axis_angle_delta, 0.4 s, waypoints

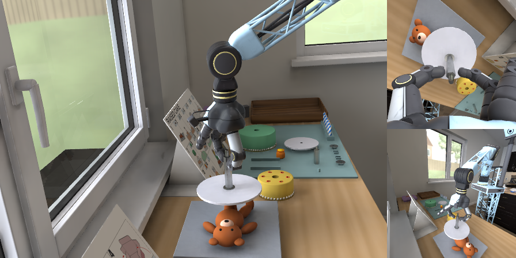R 700 554 966, 4 -3 -100, 77 -63 5, 27, tips 0 -26 158, 30 123 158, 0 24 160, -30 123 158. Camera 235 1447 1398, 51 -81 -31, -86 -51 -9

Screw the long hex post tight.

position: 0.1 0.3 0.0; rotation: 0.00 0.00 1.00 42.3; gripper: 2.6; thumb: 0.0 0.0 0.0; index: 0.0 0.1 -0.1; middle: 0.0 0.1 0.0; ring: 0.0 0.2 -0.2
